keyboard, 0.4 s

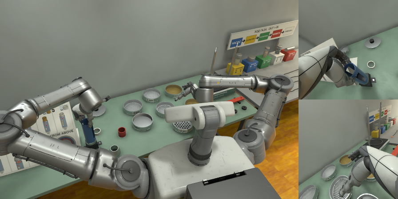R 189 770 1004, -66 64 39, 51 0 86, 104, tips 9 -10 133, 25 112 135, 7 113 135, -11 113 131. L -305 765 756, -1 100 0, 77 0 -64, 44, tips 14 -20 134, 26 -81 136, 6 -80 135, -11 -46 60. Base. Camera 1711, 1 63 77, 100 -1 0

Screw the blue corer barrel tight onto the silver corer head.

L> a1 s1 q9 z2 thumb 0 23 5 index 3 -12 2 middle 0 -12 4
